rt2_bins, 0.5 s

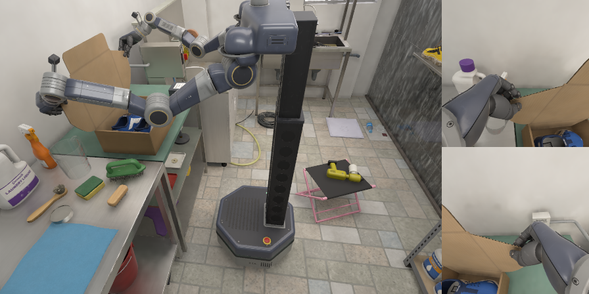R 751 -262 1189, 13 71 -69, 98 -18 1, 0, tips 14 40 124, 17 52 124, 5 53 125, -12 55 121, -28 51 109. L 747 252 1188, 14 -71 -69, -98 -19 0, 0, tips 15 -40 123, 24 -51 124, 3 -53 125, -12 -54 121, -27 -51 110. Base. Camera 12 962 1616, 15 -76 -64, -99 -15 -5

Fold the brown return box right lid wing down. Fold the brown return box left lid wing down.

0 88 140 128 127 128 72 255 128 128 128 128 128 128 128 128 128 128 128 128 128 128 128 89 116 127 129 129 183 255 128 128 128 128 129 128 128 128 128 128 129 127 128 128 128 128 128 128
